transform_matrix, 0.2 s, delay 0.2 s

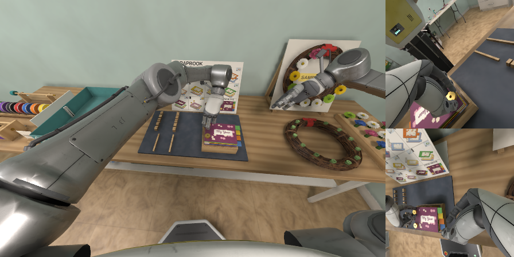R 545 -375 236, -38 86 -35, 57 -8 -82, 5, tips 16 35 135, 17 66 135, 7 47 80, -11 44 71. L 582 -105 101, 0 0 -100, 93 -38 0, 16, tips 16 -34 134, 25 -66 135, 6 -68 135, -11 -46 60. Base. Head -3 48. Camera 135 -8 569, 67 -3 -75, -5 -100 0
right matrix: 0.728 0.570 -0.382 0.545 0.512 -0.079 0.856 -0.375 0.457 -0.818 -0.349 0.236; gripper: 0.005; thumb: 0.016 0.035 0.135; index: 0.017 0.066 0.135; middle: 0.007 0.047 0.080; ring: -0.011 0.044 0.071
left matrix: 0.376 0.927 0.001 0.582 0.927 -0.376 -0.001 -0.105 -0.001 0.001 -1.000 0.101; gripper: 0.016; thumb: 0.016 -0.034 0.134; index: 0.025 -0.066 0.135; middle: 0.006 -0.068 0.135; ring: -0.011 -0.046 0.060
base: 0.000 0.000 0.000
head: -0.052 0.837

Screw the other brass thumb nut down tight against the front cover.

right matrix: 0.728 0.570 -0.382 0.545 0.511 -0.079 0.856 -0.375 0.458 -0.818 -0.349 0.236
left matrix: 0.289 0.957 -0.001 0.583 0.957 -0.289 0.002 -0.107 0.001 -0.001 -1.000 0.104; gripper: 0.018; thumb: 0.016 -0.033 0.134; index: 0.026 -0.067 0.135; middle: 0.006 -0.069 0.135; ring: -0.011 -0.045 0.061
